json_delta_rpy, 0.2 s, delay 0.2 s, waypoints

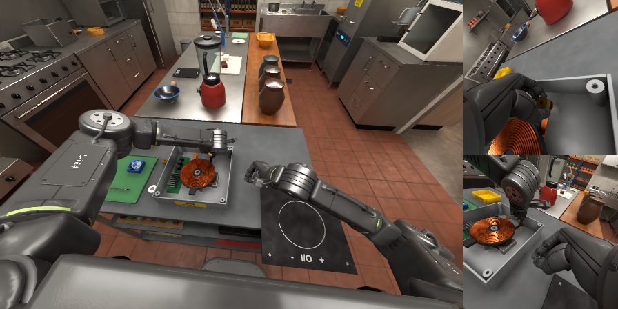R 398 -22 152, -6 43 -90, 99 16 1, 0, tips 13 36 102, 20 42 105, 4 41 105, -8 35 51, -18 34 46. L 565 148 60, -1 -1 -100, -73 -68 1, 17, tips 12 -25 104, 20 -55 105, 5 -54 104, -8 -35 47, -18 -35 43. Base. Head 6 52. Camera 128 9 624, 62 6 -78, 10 -99 0

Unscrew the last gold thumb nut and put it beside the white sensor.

{"right": {"position": {"x": 0.5, "y": -1.6, "z": -0.1}, "thumb": {"thumb_x": 0.8, "thumb_y": 1.1, "thumb_z": -0.5}, "index": {"index_x": -0.2, "index_y": -2.0, "index_z": -1.0}, "middle": {"middle_x": -0.2, "middle_y": -0.3, "middle_z": -1.0}, "ring": {"ring_x": -0.5, "ring_y": -0.4, "ring_z": -1.0}, "little": {"little_x": 0.4, "little_y": -0.2, "little_z": 0.1}}, "left": {"position": {"x": 1.0, "y": -0.7, "z": 0.3}, "rotation": {"roll": 0.9, "pitch": -0.2, "yaw": 41.2}, "grip": 0.02, "thumb": {"thumb_x": 5.8, "thumb_y": -19.6, "thumb_z": -6.9}, "index": {"index_x": -1.5, "index_y": 9.8, "index_z": -3.1}, "middle": {"middle_x": -0.2, "middle_y": 7.9, "middle_z": -3.1}, "ring": {"ring_x": -0.1, "ring_y": -0.4, "ring_z": 0.1}, "little": {"little_x": 0.2, "little_y": -0.3, "little_z": 0.0}}, "base": {"forward": -0.5, "left": -0.1, "turn_left": 0.0}}
